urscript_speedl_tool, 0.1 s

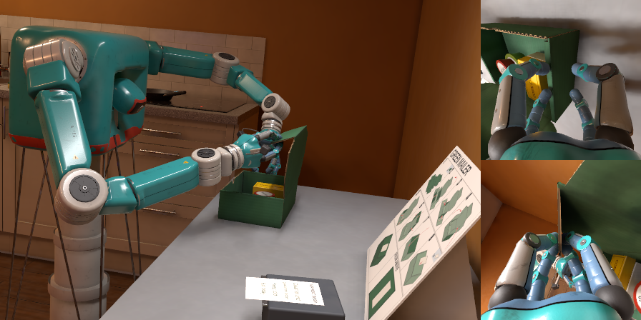R 111 226 1335, 77 -24 60, -11 86 49, 1, tips 0 -9 123, 7 0 124, 0 5 123, -9 0 125. L 96 356 1554, -13 83 -54, -54 40 74, 43, tips 0 28 123, 28 0 123, 0 -28 123, -28 0 123. Base. Camera 433, 2 21 98, 100 -9 0

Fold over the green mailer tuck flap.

speedl(in_tool([-0.024, -0.026, 0.010, -0.29, 0.28, 0.47]), a=5) # right
rq_move(254) # right
set_thumb([0.000, -0.070, 0.030]) # right
set_index([0.120, 0.000, 0.060]) # right
set_middle([-0.010, 0.120, 0.070]) # right
set_ring([-0.111, 0.020, 0.050]) # right
speedl(in_tool([0.000, 0.000, 0.000, 0.00, 0.00, 0.00]), a=5) # left
rq_move(140) # left
set_thumb([0.000, 0.000, 0.000]) # left
set_index([0.010, 0.000, 0.000]) # left
set_middle([0.000, -0.020, 0.000]) # left
set_ring([0.000, 0.000, 0.000]) # left
set_base([0.000, 0.000, 0.00])
